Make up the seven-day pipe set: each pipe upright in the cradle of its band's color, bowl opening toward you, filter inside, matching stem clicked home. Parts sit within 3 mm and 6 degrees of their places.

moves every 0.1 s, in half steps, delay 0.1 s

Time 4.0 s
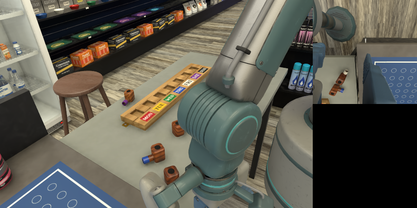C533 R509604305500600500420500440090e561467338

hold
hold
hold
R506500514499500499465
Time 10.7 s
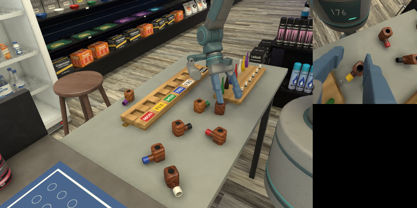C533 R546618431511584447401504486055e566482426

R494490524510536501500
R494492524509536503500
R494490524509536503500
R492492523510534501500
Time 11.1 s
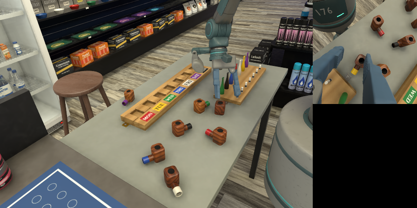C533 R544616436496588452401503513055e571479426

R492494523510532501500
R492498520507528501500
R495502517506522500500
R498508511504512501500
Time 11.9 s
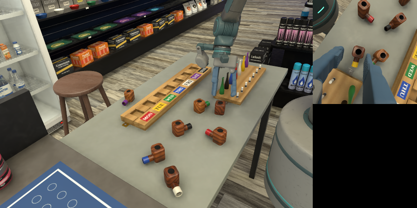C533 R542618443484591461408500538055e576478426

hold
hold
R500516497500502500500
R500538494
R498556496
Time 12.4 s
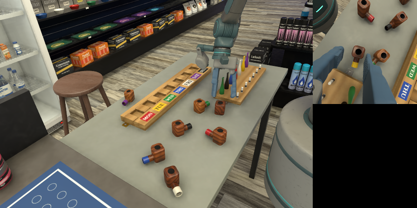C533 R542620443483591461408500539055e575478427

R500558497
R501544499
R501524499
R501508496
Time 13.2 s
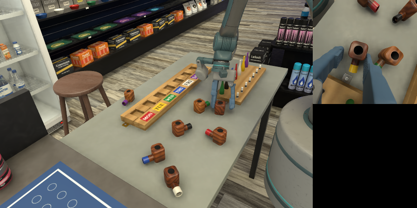C533 R542632443483591461408500539055e571487434

R500498497500500500460
R500498497501500499460
R500498497501500499460
R501498499500500500500
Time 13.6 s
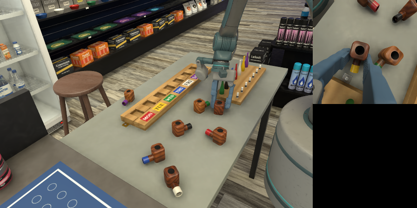C533 R542632443484591461408500539037e571487434

R501498499
hold
hold
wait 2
R500484497
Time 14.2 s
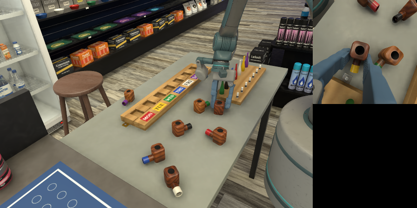C533 R542632443484591461408500539037e571487434

R500466497
R496442499504498501500
R493432499510494501500
R489442500520488502500
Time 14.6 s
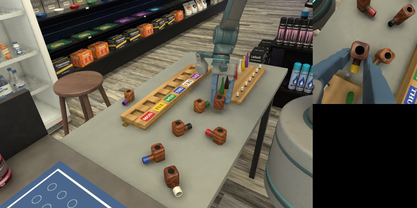C533 R541624443483591463408499538037e573482430

R486462500530484503500
R483472501533482503500
R482474502531480505500
R479478502531480505500
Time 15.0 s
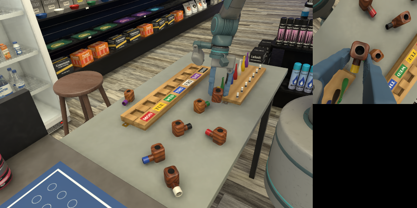C533 R538616443485597481404490525037e574472417

R475480501531480505500
R472482501531478505500
R469484501530478506500
R467490500530476506500
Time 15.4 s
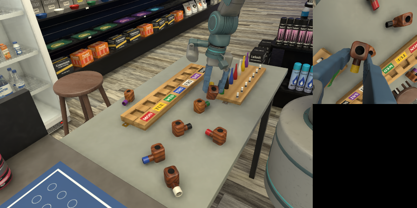C533 R532612444483599501402483506037e574467408

R466492498530476506500
R465492500530476506500
R465494500527478506500
R475496501521484504500
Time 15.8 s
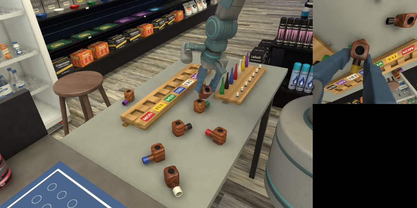C533 R525611444477595519403480485037e572465402

R483496498514488505500
R486494498510490504500
R486496498510492504500
R487498499510492504500
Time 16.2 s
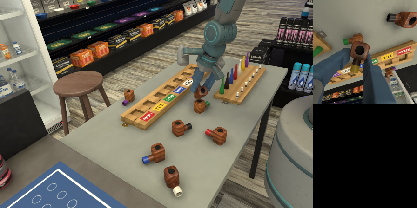C533 R520611444473592527406480474037e569465400

R487496499510492504500
R477496498517486505500
R465494497524478506500
R456494497529476508500
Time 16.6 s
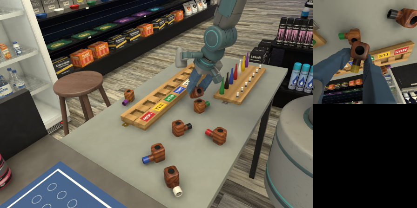C533 R516610444467588534409480463037e567466399

R456494497529476510500
R456494497530476512500
R455494496529478513500
R453494497529478513500
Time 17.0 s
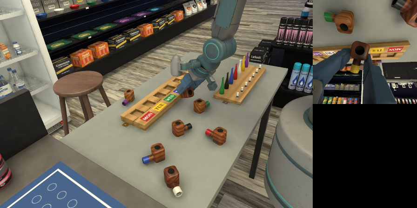C533 R506610443454577545419484444037e560469399

R453494497529478513500
R452494496529478513500
R450496497530480515500
R452500499529480516500
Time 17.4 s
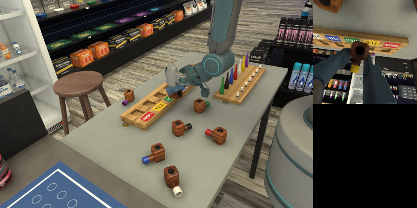C533 R495609443440562551430491429037e551475400

R453504500527482518500
R460506501522486515500
R469510501516490512500
R479512502510494507500
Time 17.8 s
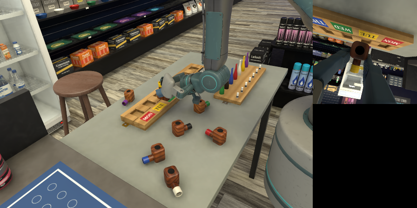C533 R485610443428546553440497420037e541486404

R486512503
R494506503
hold
hold
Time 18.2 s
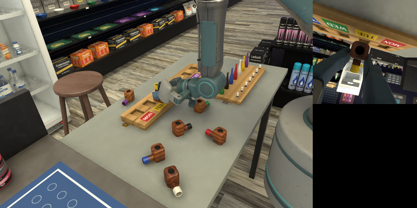C533 R482613444426542553441499419037e537491406

hold
hold
hold
R504496498
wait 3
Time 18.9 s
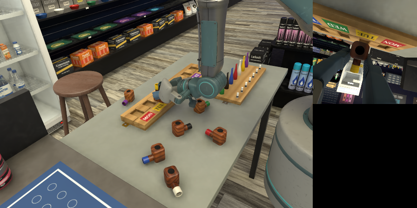C533 R482613444426543553441499419037e537491406

R470498521
R439498539
R436502539
R454508526497500500500
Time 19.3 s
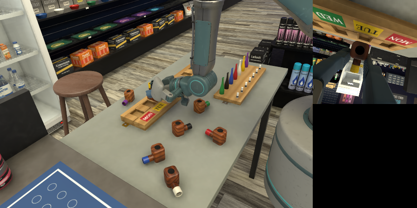C533 R474613449426542553441499419037e536492407

R478522512
R496536504
R503534500
R504524498
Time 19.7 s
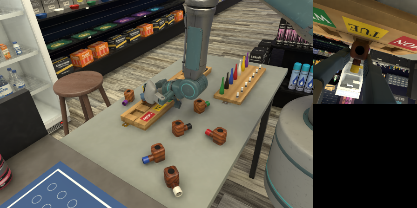C533 R469619451426543552441498419037e533498409

R504516498
R503514500500500500511
R501508499
R500500497
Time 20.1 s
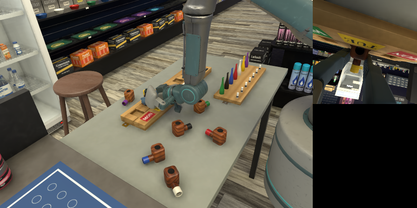C533 R469624451427543552441498419037e531502410

R501498496
hold
hold
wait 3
R507484496
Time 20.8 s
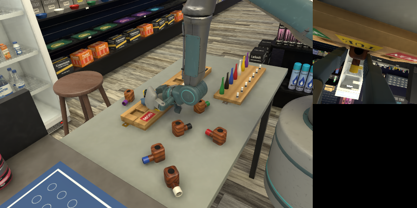C533 R469624451427543552441498419048e530502410

R514470491500500500507
R521458487491504497500
R529456486483512495500
R536462490476518494500
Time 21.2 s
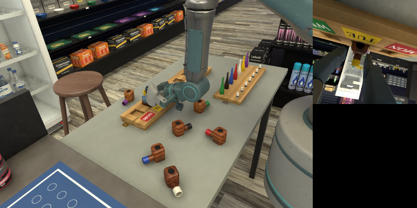C533 R471619449427545552440496420054e533497408

R541474494471520492500
R541484500470522491500
R541490503470524491500
R542492501469524493500
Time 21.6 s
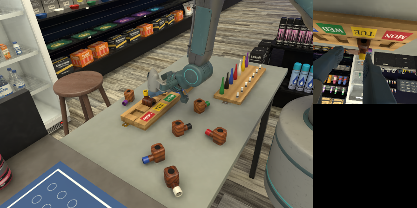C533 R479613448438559552429485431055e542484403

R542494501470524494500
R541494503472526495500
R540494504472526495500
R538494503472524495500
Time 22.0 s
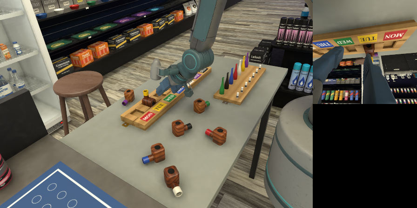C533 R487613449450572547417475450055e549477401

R540494502470524497500
R538494503472526498500
R537494502472526498500
R535494500472526498500
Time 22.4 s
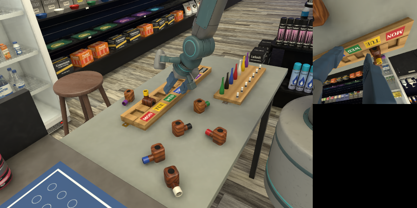C533 R495612449459583539409469472055e556473401

R534494502473524499500
R530494500477520501500
R524496501482518499500
R521496501483516498500
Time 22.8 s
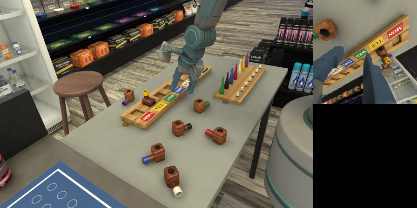C533 R502611450466589529406466495055e561470402

R524496501480516501500
R528494499476520502500
R531494499472524504500
R533494500472526504500
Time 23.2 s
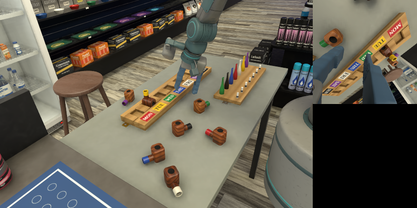C533 R506610450470593520407467513055e564469404

R533496500472524501500
R531496499472524501500
R530496498470524502500
R528496499470526502500
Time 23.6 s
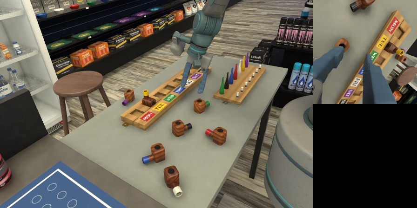C533 R513610450470595505412471537055e568469408

R528498499470524502500
R528500499470524502500
R527502498470524502500
R524506498470522502500
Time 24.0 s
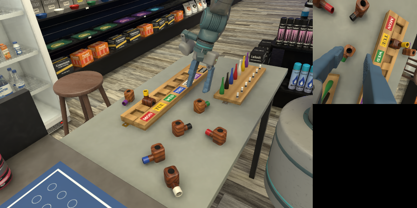C533 R519610450468594490421480558055e572471413

R521508498470522502500
R520510499470522502500
R518514498473518502500
R516522498482512502500
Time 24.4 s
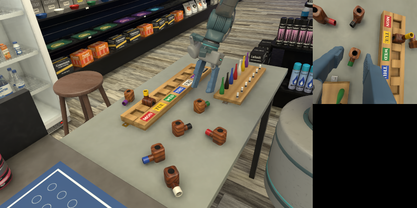C533 R523612450463590475433493574055e574475421

R511526497490506502500
R508524497
R504516498500500500500
hold
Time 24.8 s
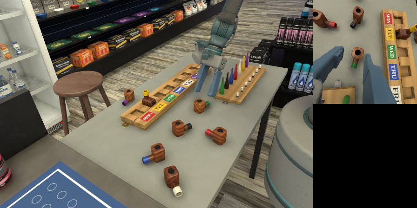C533 R526617450461586469437500578055e574479428

hold
hold
hold
R500498497
R498498496
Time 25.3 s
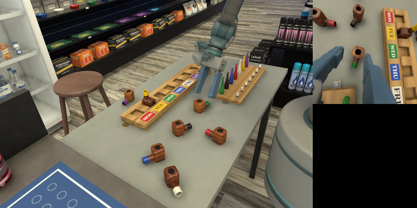C533 R526618450461587469437500578055e574480428

hold
hold
hold
R500516497
R498538496
